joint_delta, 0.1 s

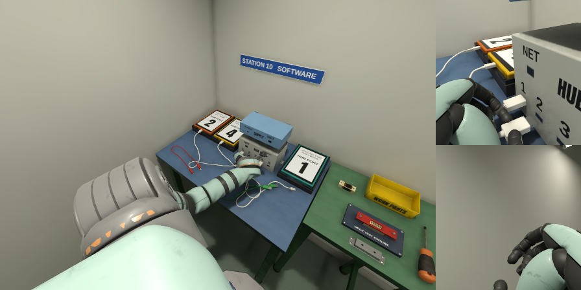R joints 14 49 -35 132 -6 -79 140, 474 -218 258, 77 34 -54, 61 -63 48, 14, tips 14 21 91, 14 58 91, 5 36 63. L joints 10 22 0 81 -6 -80 150, 482 488 26, 62 17 -77, 21 -98 -4, 5, tips 15 -26 91, 15 -50 92, 6 -38 53. Torso joints 336. Base. Head 55 42. Camera 62 69 672, 40 62 -68, 82 -57 -4

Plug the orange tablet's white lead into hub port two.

R500500500500500500500499t500500500m500500500 L504500500495500501499495t502482489i503517489m500500501 B500500500 E500500
